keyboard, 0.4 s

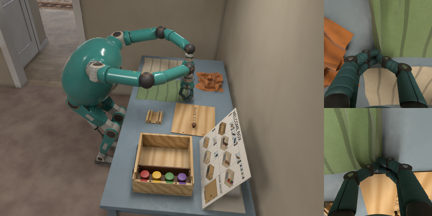R 201 1067 1414, 1 100 0, 99 -1 -14, 0, tips 0 -5 142, 12 6 145, -12 7 145. L 221 1045 1638, 0 100 0, -99 0 14, 0, tips 0 3 142, 12 -6 144, -12 -7 145. Base. Camera 1090, 2 63 77, 100 -4 0

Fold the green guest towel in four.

R> a15 r30 thumb 0 1 0 index 0 -1 0 middle 0 -1 0 L> a23 r23 w4
